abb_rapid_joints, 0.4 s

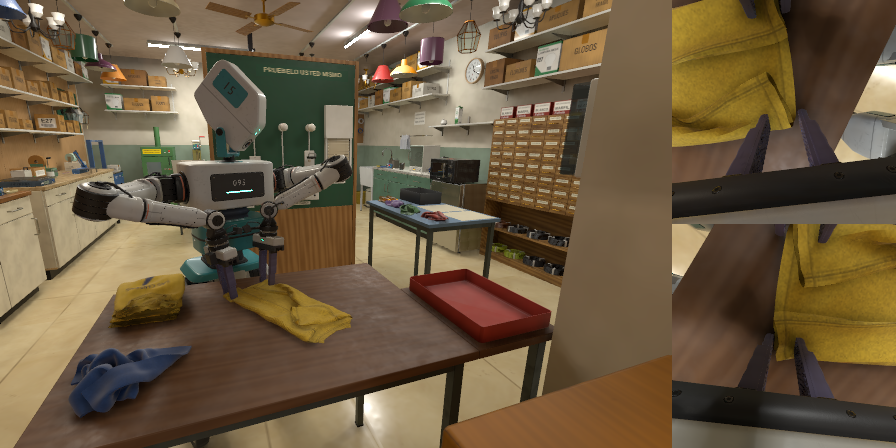R joints 95 43 -114 138 -106 66 -1, 291 -120 815, 4 13 -99, 99 14 6, 30. L joints 104 16 -119 132 76 -59 36, 272 28 815, 7 -12 -99, -99 -13 -6, 41. Torso joints 323. Base. Camera 1298 -511 1306, -74 63 -24, 64 76 0
T_ROB_R: MoveAbsJ [95.1,43.3,-114.0,137.6,-106.4,66.3,-1.4], vmax, fine, tool0;
T_ROB_R: g_MoveTo 30.2;
T_ROB_L: MoveAbsJ [103.9,15.7,-118.6,132.2,75.6,-58.7,36.1], vmax, fine, tool0;
T_ROB_L: g_MoveTo 41.2;
Set_torso [322.9];
Set_base [0.0,0.0,0.0];

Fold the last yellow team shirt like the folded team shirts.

T_ROB_R: MoveAbsJ [94.9,43.3,-113.9,136.5,-106.4,66.0,-2.4], vmax, fine, tool0;
T_ROB_R: g_MoveTo 17.6;
T_ROB_L: MoveAbsJ [104.1,16.5,-118.7,131.3,76.4,-58.3,34.2], vmax, fine, tool0;
T_ROB_L: g_MoveTo 20.9;
